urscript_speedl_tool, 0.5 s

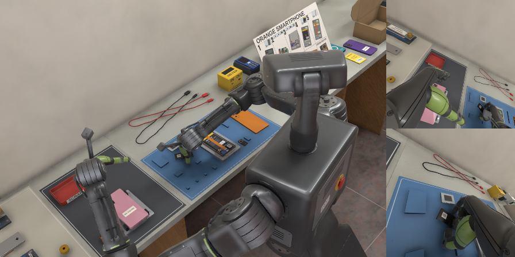R -124 1151 1154, -2 100 6, -22 -7 97, 25, tips 16 19 106, 16 75 107, 6 43 74, -10 40 66, -22 39 59. L -323 920 917, 47 56 68, 88 -38 -29, 96, tips 15 12 123, 21 -106 124, 4 -106 125, -13 -107 122, -28 -104 102. Base. Camera 1148, -5 66 75, 100 8 0

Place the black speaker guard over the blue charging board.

speedl(in_tool([0.000, 0.000, 0.000, 0.00, 0.00, 0.00]), a=5) # right
rq_move(213) # right
set_thumb([0.000, 0.007, -0.002]) # right
set_index([0.001, -0.008, -0.001]) # right
set_middle([0.000, 0.000, -0.010]) # right
set_ring([0.000, 0.000, -0.011]) # right
set_little([0.001, 0.000, -0.008]) # right
speedl(in_tool([0.000, 0.000, 0.000, 0.00, 0.00, 0.00]), a=5) # left
rq_move(0) # left
set_thumb([0.000, 0.000, 0.000]) # left
set_index([0.000, 0.000, 0.000]) # left
set_middle([0.000, 0.000, 0.000]) # left
set_ring([0.000, 0.000, 0.000]) # left
set_little([0.000, 0.000, 0.000]) # left
set_base([0.000, 0.000, 0.000])
